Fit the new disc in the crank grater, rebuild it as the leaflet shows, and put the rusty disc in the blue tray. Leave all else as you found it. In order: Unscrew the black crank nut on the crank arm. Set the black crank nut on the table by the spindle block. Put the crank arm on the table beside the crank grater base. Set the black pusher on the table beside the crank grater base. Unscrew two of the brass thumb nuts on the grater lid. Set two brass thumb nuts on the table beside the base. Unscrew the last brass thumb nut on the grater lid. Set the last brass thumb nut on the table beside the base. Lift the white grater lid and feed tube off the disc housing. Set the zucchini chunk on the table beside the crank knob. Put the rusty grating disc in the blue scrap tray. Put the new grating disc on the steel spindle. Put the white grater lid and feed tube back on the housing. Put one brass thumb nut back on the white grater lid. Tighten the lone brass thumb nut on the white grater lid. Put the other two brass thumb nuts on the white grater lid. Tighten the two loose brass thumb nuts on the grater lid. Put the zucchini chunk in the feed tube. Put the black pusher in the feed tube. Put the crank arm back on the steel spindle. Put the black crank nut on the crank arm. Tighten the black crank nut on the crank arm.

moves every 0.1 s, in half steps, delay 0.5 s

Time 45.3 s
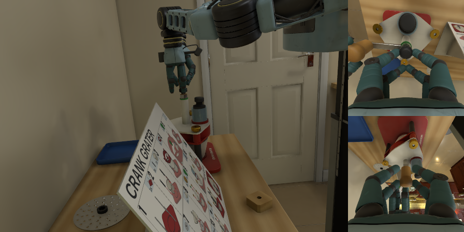C516 R500538496500585447600500500023t519480631i519520631m481520631r481480631e559469570 L496541469500600500510500400021t519518630i519481631m481494627r481506627e533495402

Lt500501500i500499500m500499500r500501500
L502498498500506500500t500503500i500497500m500497500r500503500
L502498498500510500500t500505500i500495500m500495500r500505500
L502498500500520500500t500506500i500495500m500488502r500512502
L504498506500558500500t500502500i500498500m500487503r500513503
L505498514500598500500m500489503r500511503
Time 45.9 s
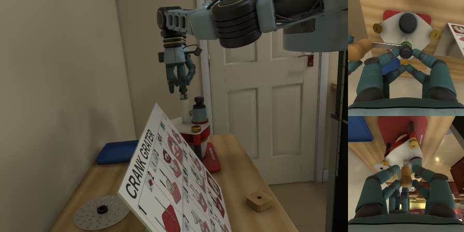C516 R500538496500585447600500500023t519480631i519520631m481520631r481480631e559469570 L496541469500600500509500400022t519519630i519480631m481494627r481506627e533495402

L509498519500630500500m500493502
L513498519500644500500r500504501
L519498517500650500500
L523498514500652500500
L524498508500654500500m500499500
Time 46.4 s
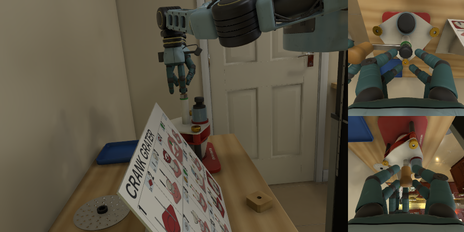C516 R500538496500585447600500500023t519480631i519520631m481520631r481480631e559469570 L496540470500600500492500400033t519525631i519475631m481482630r481518630e532494403

L526498504502654500500
L526500498502652500500
L526498494500652500500
L525498490500652500500
L523498486500652500500
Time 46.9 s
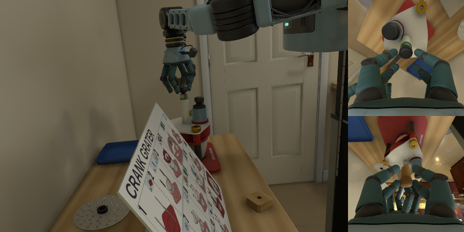C516 R500538496500585447600500500023t519480631i519520631m481520631r481480631e559469570 L498540474500600500413500451032t519524631i519476631m481477631r481523631e532491405

L519500481500652500500
L518500477500652500500
L512498475500652500500e497500480
L508498474500654500500
L502498474500654500500
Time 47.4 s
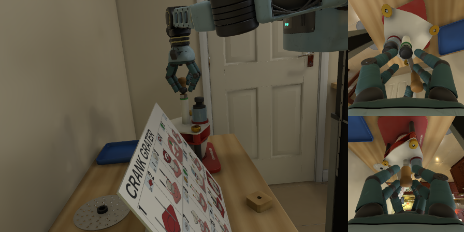C516 R500538496500585447600500500023t519480631i519520631m481520631r481480631e559469570 L503540473500600500414500551032t519524631i519476631m481476631r481523631e532490402

L498498474500654500500
L492498475500652500500
L490500477500652500500
L485500483500652500500
L483498487500652500500
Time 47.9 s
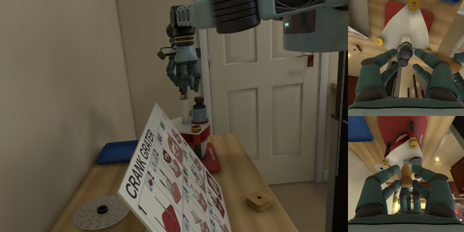C516 R500538496500585447600500500023t519480631i519520631m481520631r481480631e559469570 L505540469500600500500500600032t519524631i519476631m481476631r481523631e531489397

L479498490500652500500
L478498494500654500500
L478500500500654500500
L480500505500646500500
L488498503500606500500
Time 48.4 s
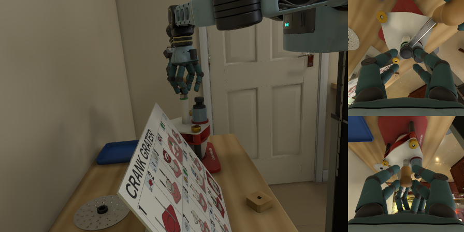C516 R500538496500585447600500500023t519480631i519520631m481520631r481480631e559469570 L503540466500600500586500551032t519524631i519476631m481476631r481523631e531487394

L494498502500562500500
hold
hold
Rr500521492
hold
